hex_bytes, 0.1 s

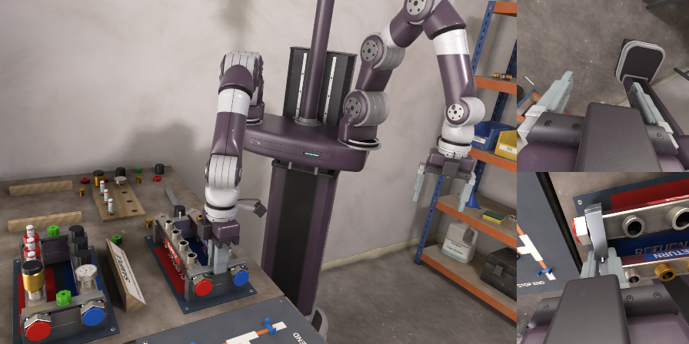R -40 519 743, 0 100 0, -49 0 87, 19. L 483 374 879, 0 100 0, -94 0 35, 94. Base. Camera 600, 4 36 93, 100 -10 0

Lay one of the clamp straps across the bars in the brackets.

7F77FB80E803807800AB1800800800800800800000800800800
